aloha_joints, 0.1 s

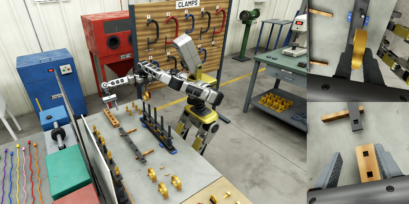R joints 87 37 -91 28 -51 92 -99, 582 -324 145, 1 62 -79, 100 -2 0, 55. L joints 118 -20 -87 56 -64 99 -13, 366 -170 317, 0 0 -100, -100 2 0, 18. Torso joints 389. Base. Camera 955 956 1019, -43 -73 -53, -85 53 -4
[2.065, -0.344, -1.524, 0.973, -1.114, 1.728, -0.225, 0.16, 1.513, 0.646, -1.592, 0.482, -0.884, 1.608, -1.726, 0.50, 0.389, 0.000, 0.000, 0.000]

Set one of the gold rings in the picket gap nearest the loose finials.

[2.019, -0.343, -1.554, 1.027, -1.139, 1.671, -0.192, 0.00, 1.513, 0.647, -1.592, 0.485, -0.884, 1.607, -1.725, 0.50, 0.389, 0.000, 0.000, 0.000]
